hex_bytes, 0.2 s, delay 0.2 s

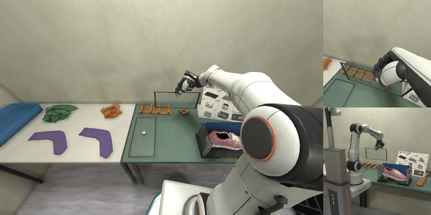R 115 444 630, -47 88 10, 7 -7 99, 0, tips 21 58 176, 32 75 177, 8 76 177, -14 60 80, -31 60 73. Base. Camera 763, 0 68 73, 100 0 0

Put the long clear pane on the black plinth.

69A68A69C800800800FED7F780180C800800800800800800800800800800800800800800800
